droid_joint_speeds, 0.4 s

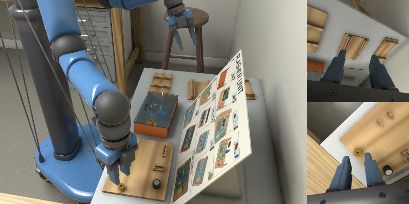R joints 51 16 82 0 -99 -21, 370 -569 70, 0 0 -100, 50 87 0, 27. L joints -26 3 112 0 -89 -48, 489 18 154, 39 -19 -90, 89 32 32, 46. Torso joints 755. Base. Camera 542 -1037 695, -14 77 -62, 98 18 0

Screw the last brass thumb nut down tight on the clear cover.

[0.00, 0.00, -0.23, 0.00, 0.23, 0.00, 0.71, 0.00, 0.00, 0.00, 0.00, 0.00, 0.00, 0.51, 0.000, 0.000, 0.000, 0.000]
